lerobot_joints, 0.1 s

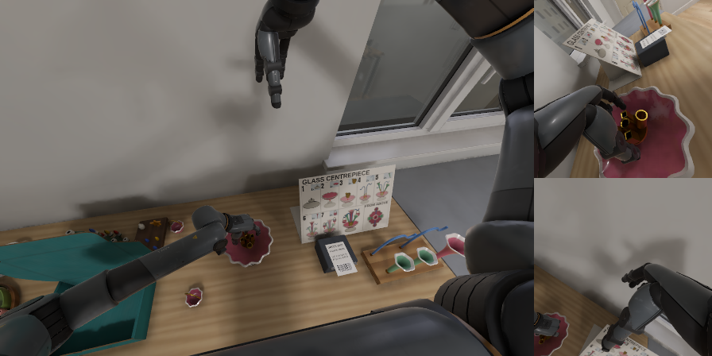R joints 98 68 -50 104 -96 99 -123, 488 -84 652, 0 0 -100, 100 0 0, 96, tips 17 -13 122, 29 106 123, 6 107 125, -18 107 121. L joints 26 41 -64 107 46 -44 -7, 448 11 112, 0 -1 -100, -35 94 -1, 50, tips 17 -1 123, 28 -91 125, 6 -44 75, -13 -40 67. Torso joints 824. Base. Head -10 48. Camera 127 -14 797, 66 -12 -74, -18 -98 0
{"right_j1.pos": 97.5, "right_j2.pos": 67.5, "right_j3.pos": -50.5, "right_j4.pos": 104.0, "right_j5.pos": -95.9, "right_j6.pos": 98.6, "right_j7.pos": -122.8, "right_grip.pos": 100, "right_thumb_x.pos": 16.8, "right_thumb_y.pos": -12.7, "right_thumb_z.pos": 121.9, "right_index_x.pos": 29.1, "right_index_y.pos": 106.0, "right_index_z.pos": 123.5, "right_middle_x.pos": 5.6, "right_middle_y.pos": 107.0, "right_middle_z.pos": 124.6, "right_ring_x.pos": -18.0, "right_ring_y.pos": 106.8, "right_ring_z.pos": 121.1, "left_j1.pos": 26.5, "left_j2.pos": 41.1, "left_j3.pos": -63.8, "left_j4.pos": 106.6, "left_j5.pos": 46.1, "left_j6.pos": -43.5, "left_j7.pos": -7.0, "left_grip.pos": 52, "left_thumb_x.pos": 16.9, "left_thumb_y.pos": -1.1, "left_thumb_z.pos": 123.5, "left_index_x.pos": 27.6, "left_index_y.pos": -90.7, "left_index_z.pos": 125.3, "left_middle_x.pos": 5.6, "left_middle_y.pos": -44.0, "left_middle_z.pos": 74.9, "left_ring_x.pos": -13.1, "left_ring_y.pos": -40.2, "left_ring_z.pos": 66.7, "t1.pos": 824.0, "forward.pos": 0.0, "left.pos": 0.0, "turn_left.pos": 0.0, "pan.pos": -10.1, "tilt.pos": 48.0}

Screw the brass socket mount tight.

{"right_j1.pos": 97.5, "right_j2.pos": 67.6, "right_j3.pos": -50.5, "right_j4.pos": 104.0, "right_j5.pos": -95.9, "right_j6.pos": 98.6, "right_j7.pos": -122.8, "right_grip.pos": 100, "right_thumb_x.pos": 16.8, "right_thumb_y.pos": -12.7, "right_thumb_z.pos": 121.9, "right_index_x.pos": 29.1, "right_index_y.pos": 105.9, "right_index_z.pos": 123.5, "right_middle_x.pos": 5.6, "right_middle_y.pos": 107.0, "right_middle_z.pos": 124.6, "right_ring_x.pos": -18.0, "right_ring_y.pos": 106.8, "right_ring_z.pos": 121.1, "left_j1.pos": 26.2, "left_j2.pos": 40.6, "left_j3.pos": -64.2, "left_j4.pos": 105.4, "left_j5.pos": 45.7, "left_j6.pos": -42.6, "left_j7.pos": -7.4, "left_grip.pos": 52, "left_thumb_x.pos": 17.1, "left_thumb_y.pos": -2.0, "left_thumb_z.pos": 123.8, "left_index_x.pos": 27.9, "left_index_y.pos": -90.5, "left_index_z.pos": 125.2, "left_middle_x.pos": 5.6, "left_middle_y.pos": -44.0, "left_middle_z.pos": 75.0, "left_ring_x.pos": -13.2, "left_ring_y.pos": -40.2, "left_ring_z.pos": 66.8, "t1.pos": 824.1, "forward.pos": -0.2, "left.pos": 0.0, "turn_left.pos": 0.0, "pan.pos": -10.1, "tilt.pos": 48.0}
